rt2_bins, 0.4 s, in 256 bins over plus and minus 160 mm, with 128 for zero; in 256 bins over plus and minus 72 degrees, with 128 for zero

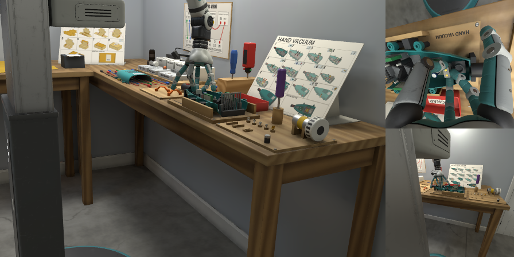R 514 88 915, -14 -18 -97, 87 45 -21, 15, tips 0 -19 146, 89 -29 145, 4 6 146, -12 16 147, -91 -30 145. Base. Camera -221 -1229 1179, 46 84 -27, 88 -47 4

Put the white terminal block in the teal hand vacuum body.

0 128 128 128 128 128 128 225 128 122 130 128 128 128 131 129 128 124 136 131 128 128 128 128 128 128
